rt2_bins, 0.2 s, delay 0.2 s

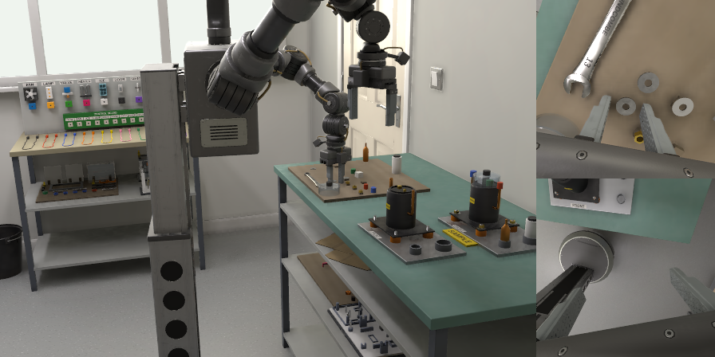R 389 -301 392, 0 0 -100, 50 -87 0, 110. L 456 413 24, 0 0 -100, 89 46 0, 39. Base. Camera 4 -1715 666, 9 96 -28, 99 -11 -3

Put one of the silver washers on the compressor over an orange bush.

0 128 128 128 128 128 128 0 128 128 128 128 128 128 212 128 128 128
